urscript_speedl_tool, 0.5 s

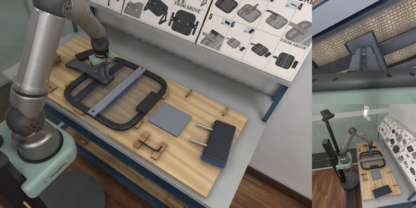R -212 800 903, 0 100 0, -80 0 -59, 10. Base. Camera 1628, 4 74 67, 100 -5 0

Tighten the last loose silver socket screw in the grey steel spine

speedl(in_tool([0.000, 0.000, 0.000, 0.00, 0.00, 2.24]), a=5)
rq_move(254)
set_base([0.000, 0.000, 0.000])
